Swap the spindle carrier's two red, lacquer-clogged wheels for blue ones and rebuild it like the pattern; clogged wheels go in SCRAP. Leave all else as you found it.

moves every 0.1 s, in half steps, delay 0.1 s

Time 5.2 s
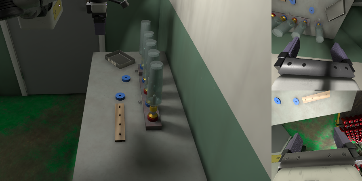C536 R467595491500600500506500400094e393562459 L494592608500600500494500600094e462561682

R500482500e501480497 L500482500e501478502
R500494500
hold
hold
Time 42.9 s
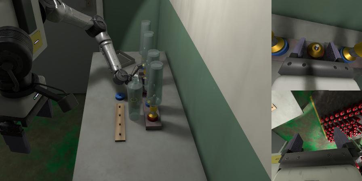C536 R449592342500600500485500401094e370557325 L525707549592538506506500400064e445634593

L500502500500500500460
L500500500500500500460
L500500500500500500490
L500500500500500500490
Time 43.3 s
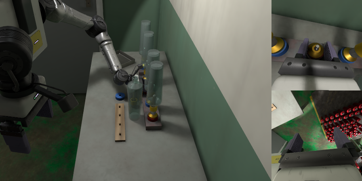C536 R449592342500600500485500401094e370557325 L526708549592538506506500400047e445634593

L500500500500500500490
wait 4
L500480500
L500460500
L500440500
L496434502
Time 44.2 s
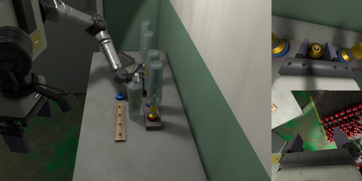C536 R449592342500600500485500401094e370557325 L526704549592538506506500400047e445632595

L476448514
L452474528500498498500
L428498544500494500500e466478534
L420510552500490500500
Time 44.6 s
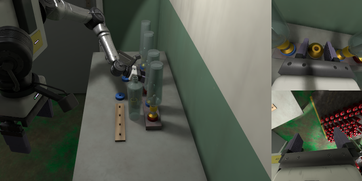C536 R449592342500600500485500401094e370557325 L520693552592538506507500400047e441625602

L422518562500488500500
L426524566500488500500
L432530572500488498500
L438532574500488498500
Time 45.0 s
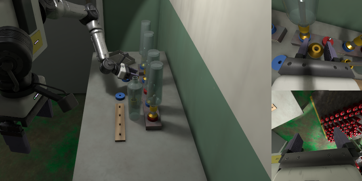C536 R449592342500600500485500401094e370557325 L502698567591538515516500401047e431621610

L442534578500488500500
L446536578502490500500
L452536572502492500500
L458530560500494500500
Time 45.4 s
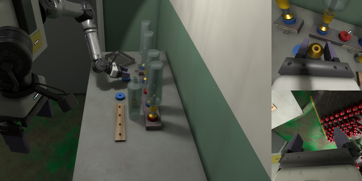C536 R449592342500600500485500401094e370557325 L491704581590537521523500403047e426620612

L468520542
L480512526
hold
L498500502
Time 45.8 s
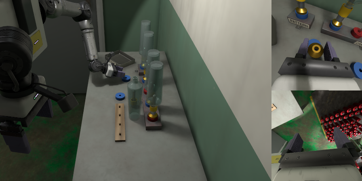C536 R449592342500600500485500401094e370557325 L484709591590537524525500403047e423620613

L500500500500498500500
hold
hold
hold
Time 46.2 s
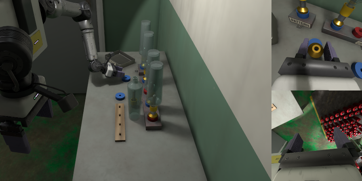C536 R449592342500600500485500401094e370557325 L483710591590537524526500404047e423620613

hold
L516500504
L530504508
L536510510
L530518510e518512488
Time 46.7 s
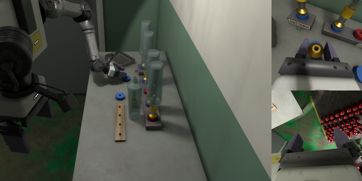C536 R449592342500600500485500401094e370557325 L488710592590537524526500404047e424621613

L518520504
L508516502
L502512500
L500508500
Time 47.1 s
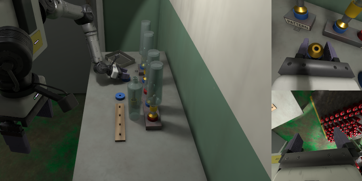C536 R449592342500600500485500401094e370557325 L491714593590537524526500404047e426624610

hold
L500500500500500500511
hold
hold
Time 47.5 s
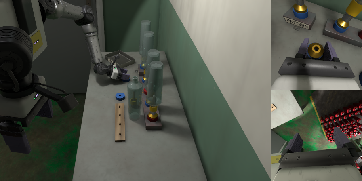C536 R449592342500600500485500401094e370557325 L491715593590537524526500404047e426624610

hold
hold
hold
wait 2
L494488496500500502515
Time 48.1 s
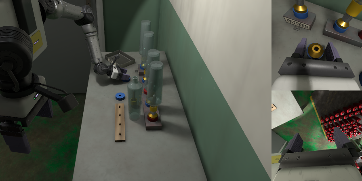C536 R449592342500600500485500401094e370557325 L491715593590537524526500404058e426624610

L494472486500502502500
L512460466500506504500
L532458442498512510500
L550462422496518516500
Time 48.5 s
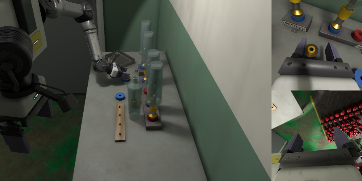C536 R449592342500600500485500401094e370557325 L492709588589540522523500403063e426621612

L558470416496522522500
L564480414496524524500
L566488416496524524500
L566498414498524524500
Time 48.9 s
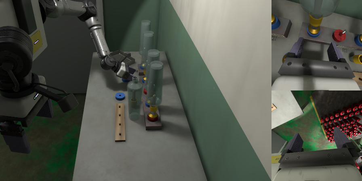C536 R449592342500600500485500401094e370557325 L505703570584554506507500400073e431618611

L566506418500524522500e562504466
L566516424500522520500
L566522434500516516500
L552532456500510508500
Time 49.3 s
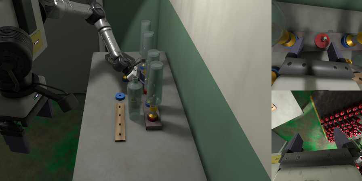C536 R449592342500600500485500401094e370557325 L519705553574567493491500400073e443619604

L536536478
L518532494502500502500
L510518498500500502460
L506508500500500500460
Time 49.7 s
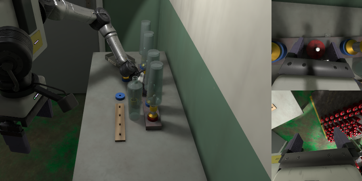C536 R449592342500600500485500401094e370557325 L526712549572569491488500401073e451624596

L502504502500500500460
L500502502500500500460
L500500502500500500460
L500500500500500500490
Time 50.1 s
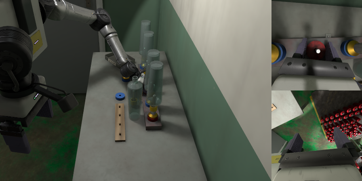C536 R449592342500600500485500401094e370557325 L527713549572569491488500401054e451625595

L500500500500500500490
L500500500500500500490
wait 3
L500478500
L500452500
L500428502
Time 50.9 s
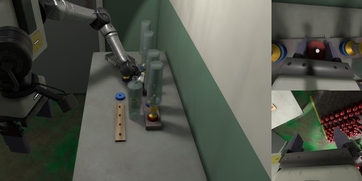C536 R449592342500600500485500401094e370557325 L527708549572569491488500401054e451622597

L496418502
L472432508
L444456518
L422480534500498500500
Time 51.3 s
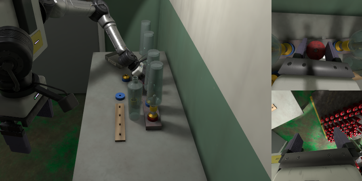C536 R449592342500600500485500401094e370557325 L523694550572569491488500401054e449614602

L414494552
L416502568500494500500
L424508580500488500500
L434512586500480502500
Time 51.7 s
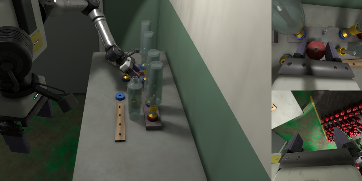C536 R449592342500600500485500401094e370557325 L505693562572569494492500400054e435608612

L442512592500476502500
L450514598500472502500
L454516604500472502500
L458516606500472502500
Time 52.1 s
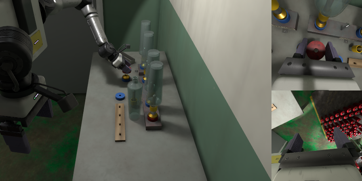C536 R449592342500600500485500401094e370557325 L492697585571570509513500401054e422602619

L462516606500472502500
L466516608500470502500
L468516608500470502500
L470516608500472502500
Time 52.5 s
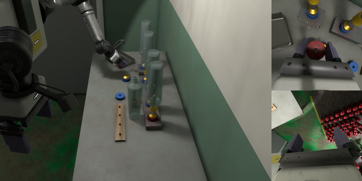C536 R449592342500600500485500401094e370557325 L485700605568571522531499405054e418598620

L472516608500472504500
L474516608500472502500
L474516610500470502500
L474518608500472502500
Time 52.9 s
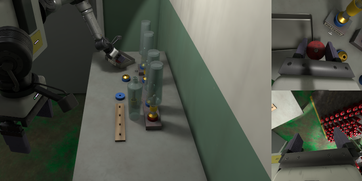C536 R449592342500600500485500401094e370557325 L478704632559572536552500415054e416597621

L472518604500476502500
L472516598500482502500
L470514588500488502500
L476510564500494500500
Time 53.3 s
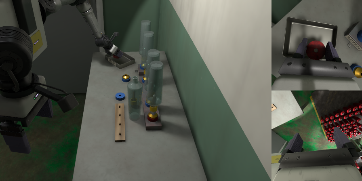C536 R449592342500600500485500401094e370557325 L473707651553573543563500422054e416599621

L482508540
L492504516
hold
hold
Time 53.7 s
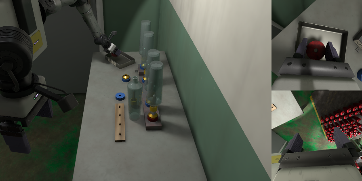C536 R449592342500600500485500401094e370557325 L470708658553573544564500423054e416601621

hold
L500520502e514518494
L500540502e524536488
L502546498
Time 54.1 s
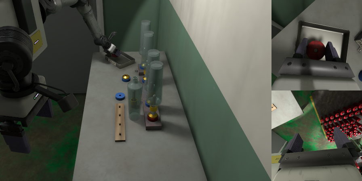C536 R449592342500600500485500401094e370557325 L470711658553573544564500423054e417602620

L498538498
L498526500
L500514500
L500506500
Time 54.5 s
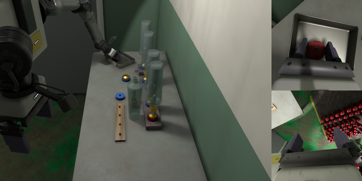C536 R449592342500600500485500401094e370557325 L470718658553572544564500423054e421609617

L500502500500500500511
hold
hold
hold
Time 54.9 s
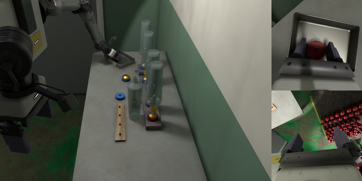C536 R449592342500600500485500401094e370557325 L470719658553572544564500423065e421610617

hold
hold
L500482500500500500509
L500466494
L506460474500502498500
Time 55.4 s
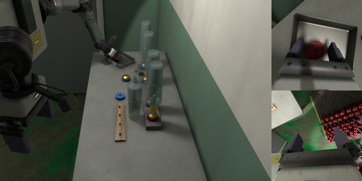C536 R449592342500600500485500401094e370557325 L470716658553572544564500423074e421609618

L512466444502508496500
L520476416506516492500
L524484400510522488500
L526490394510526484500
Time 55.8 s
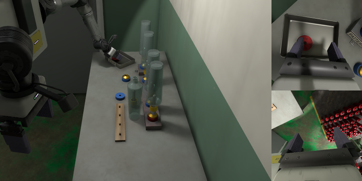C536 R449592342500600500485500401094e370557325 L473710644559569542558500419074e418601620

L524492392510528482500
L524496392510530480500
L524498390508530480500
L524500390506530480500
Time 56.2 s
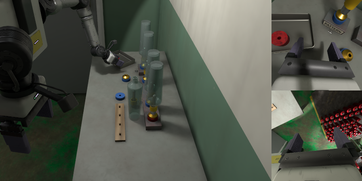C536 R449592342500600500485500401094e370557325 L479708618577555531538500407074e420606619

L524500392506528480500
L522500400506522484500e526534482
L518502412502516490500
L514502436500508494500
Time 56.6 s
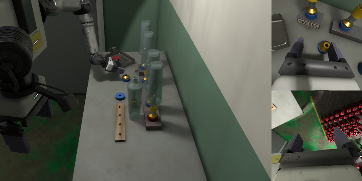C536 R449592342500600500485500401094e370557325 L483708599587546521523500403074e423611616

L508502462
L502500484
hold
hold
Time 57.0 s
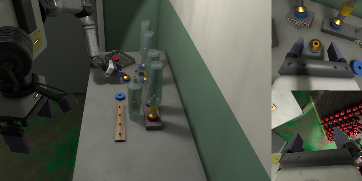C536 R449592342500600500485500401094e370557325 L485708592588544519521500402074e425614614

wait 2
L514514504
L528528506500502500500
L534542506
L530546506
